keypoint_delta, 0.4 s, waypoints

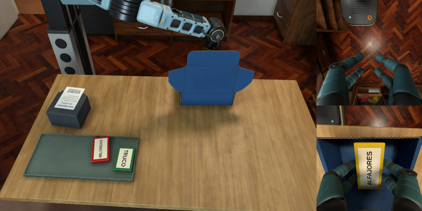R 176 725 825, 0 100 0, 100 0 -2, 52, tips 19 -34 131, 19 35 131, -19 34 131, -19 -34 131. L 27 672 1317, 0 100 0, 6 0 100, 26, tips 19 21 131, 19 -21 131, -19 -21 131, -19 21 131. Base. Camera 802, -2 73 69, 100 2 0

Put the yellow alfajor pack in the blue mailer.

R499553500516500499486500500t500507499i500489499m500488498r500512499 L500500500500500504499500495t500500500i500500500m500500500r500500500 B500500500
